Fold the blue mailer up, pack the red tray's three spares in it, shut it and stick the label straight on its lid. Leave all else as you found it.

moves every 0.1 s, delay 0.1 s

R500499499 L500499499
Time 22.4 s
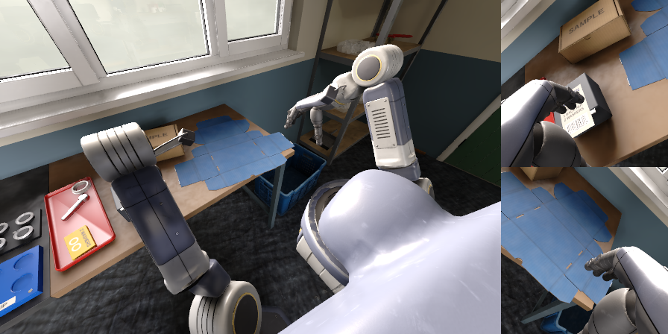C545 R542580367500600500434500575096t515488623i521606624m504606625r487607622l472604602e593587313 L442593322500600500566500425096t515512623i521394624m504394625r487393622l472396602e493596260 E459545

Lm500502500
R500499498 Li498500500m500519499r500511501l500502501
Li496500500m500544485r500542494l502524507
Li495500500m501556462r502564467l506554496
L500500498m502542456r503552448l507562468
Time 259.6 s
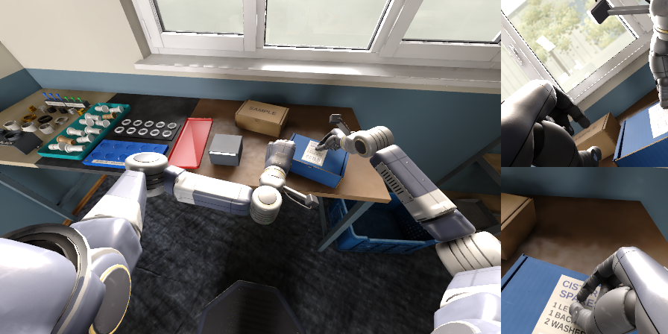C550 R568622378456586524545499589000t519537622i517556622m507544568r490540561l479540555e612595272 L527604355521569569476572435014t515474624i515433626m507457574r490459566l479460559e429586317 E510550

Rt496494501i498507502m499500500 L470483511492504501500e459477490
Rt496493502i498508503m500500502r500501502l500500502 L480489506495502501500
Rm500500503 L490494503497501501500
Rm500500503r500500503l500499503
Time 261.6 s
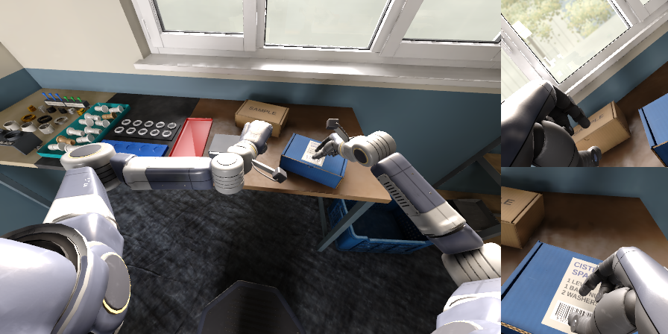C550 R563621367456587523546500589012t515527624i515566626m506544574r491541566l479539559e613598266 L515597358524577559471564429014t515474624i515433626m507457574r490459566l479460559e416578313 E510550

R499509499
R499508498
hold
Ri499501500
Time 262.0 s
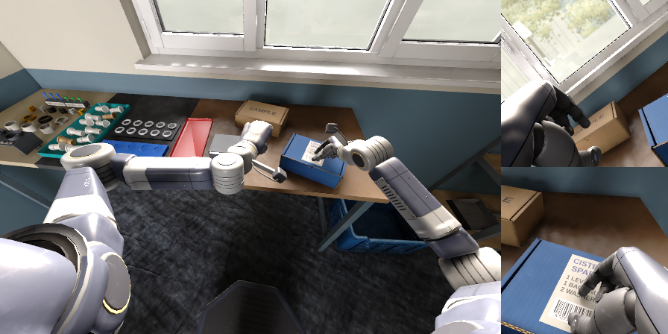C550 R563622368456586525546498589012t515528624i516565625m506544574r491541566l479539559e613599266 L515597359524577559471564429014t515474624i515433626m507457574r490459566l479460559e416578314 E510550

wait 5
Ri498501500 L501500500
hold
Rt499500501
L500500500
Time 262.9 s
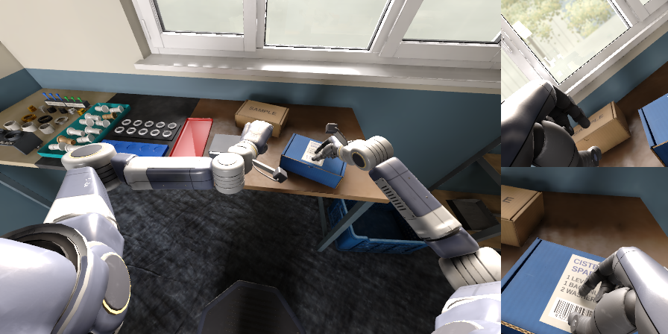C550 R563622368456586524545498589011t515529625i515566625m506544574r491541566l479539559e613599266 L515598359524577559471564429014t515474624i515433626m507457574r490459566l479460559e416579314 E510550

hold
R499507499498500500500t499495500i498506500 Lt500504500i500496499
R499502499t499484500i498516500 Lt500512500i500488499
R500496499t499481500i499519500e502494503 Li500488500
R503486497t499482499i499520500e505490503
R507477494t500495500i500509500e508487501
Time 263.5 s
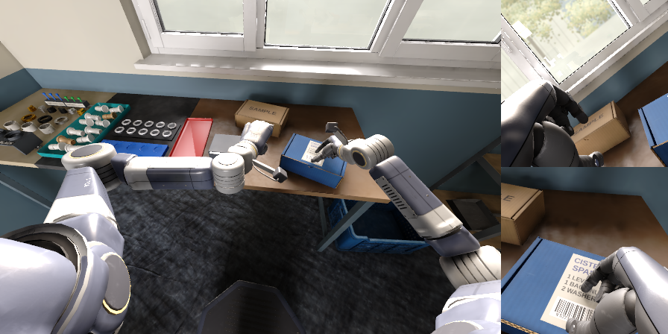C550 R563620367456587522545500589037t514512625i514583625m506544574r491541566l479539559e614597266 L515598359524577559471564429031t515485624i515421625m507457574r490459566l479460559e416579313 E510550

R518473486500500499500t501502500i501498500
R530475478499500498500i501494500
R538477473499500498500t501503500i501494500
R541478471499500498500e516489470
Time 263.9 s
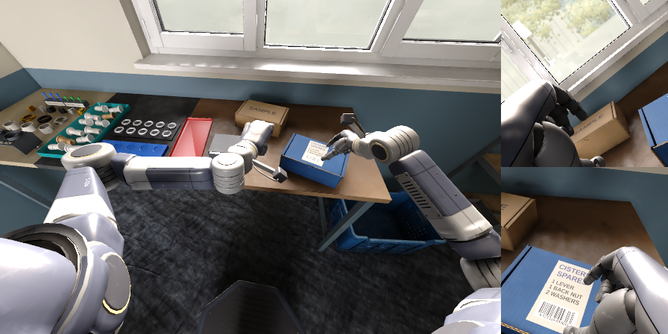C550 R573610360458588522546500589035t515513625i515581625m506544574r491541566l479539559e620593259 L515597358524577559471564429032t515486624i515421626m507457574r490459566l479460559e416578313 E510550

R542478470498500498500t500501500e516487468
R542478469498499497500e513489469
R541479470e510490469
R539480472499500498500
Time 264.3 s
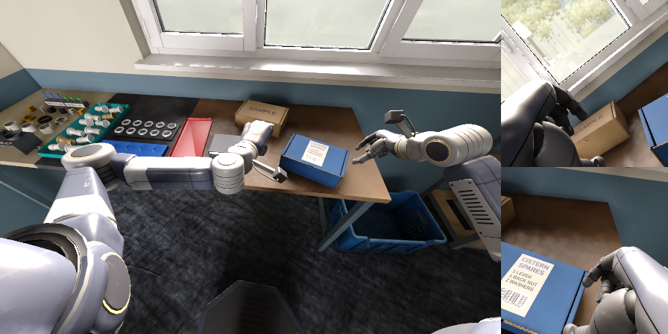C550 R591601348461590520545500589033t515514625i515580625m506544574r491541566l479539559e626588245 L515597359524577559471564429032t515486624i515421626m507457574r490459566l479460559e416578313 E510550

R531483477499500498500
R521488484
R510495492499500499500
hold
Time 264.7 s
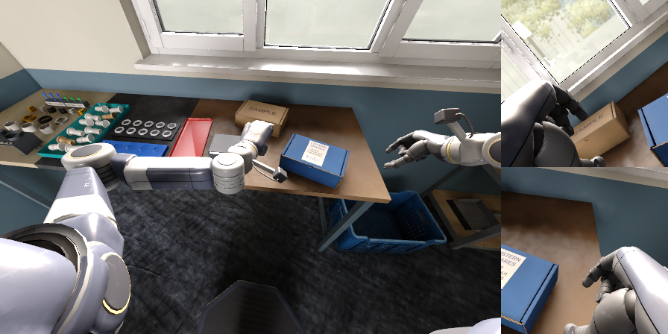C550 R604595340462591520545499589033t515514625i515580625m506544574r491541566l479539559e627586238 L515598359524577559471564429032t515486624i515421626m507457574r490459566l479460559e416578314 E510550

hold
hold
R499499499
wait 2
L499499498
hold
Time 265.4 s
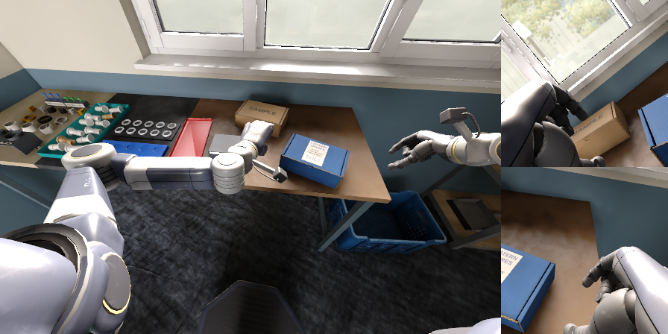C550 R604595339463591519545500589033t515514625i515580625m506544574r491541566l479539559e627586238 L515598358524577559471564429032t515486624i515421626m507457574r490459566l479460559e416579314 E510550

hold
hold
hold
hold
